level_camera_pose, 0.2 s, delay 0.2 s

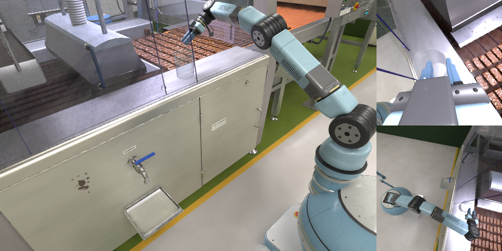R -41 425 1380, -70 64 -30, -34 6 94, 35. Camera 1572, -3 59 81, 100 5 0
R490606595430564470466506594035

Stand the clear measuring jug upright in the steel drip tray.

R485608597429564470466506594035
